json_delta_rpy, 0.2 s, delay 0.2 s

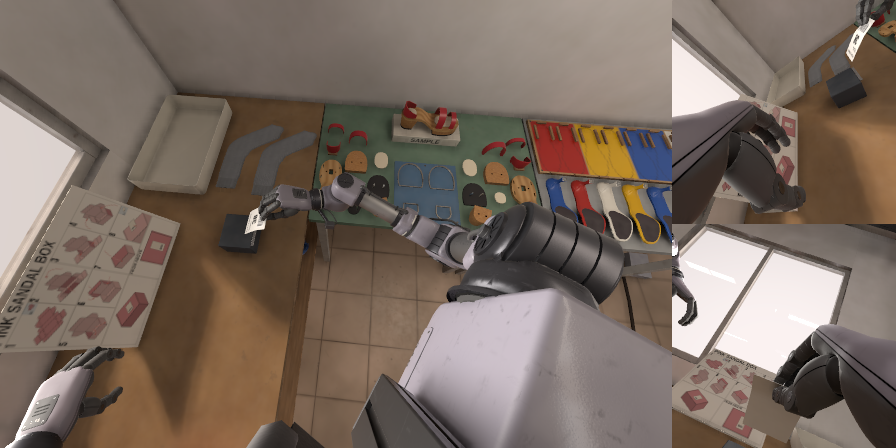R 509 -158 1041, 55 69 -47, 44 24 87, 0, tips 15 41 123, 21 51 124, 5 51 125, -11 50 120, -28 49 110. L 509 296 1101, 14 -5 -99, -75 65 -14, 52, tips 15 -13 124, 23 -80 125, 5 -80 125, -14 -81 121, -35 -81 109. Base. Camera 191 -46 1676, 20 -30 -93, -83 -56 0

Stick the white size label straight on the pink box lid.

{}
